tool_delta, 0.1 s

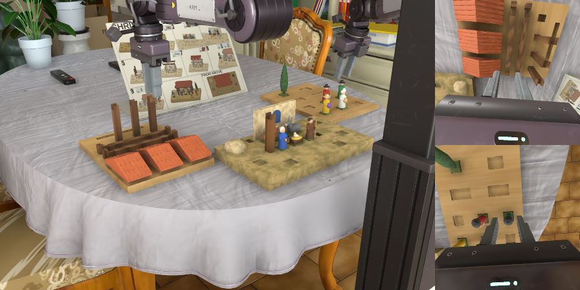R 380 388 1362, -15 97 21, 82 0 57, 35. L -161 322 1026, 0 100 0, -57 1 82, 28. Base. Camera 1252, -1 42 91, 100 2 0

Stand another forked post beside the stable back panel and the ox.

R500500500 L532540502499500500500 B500500500
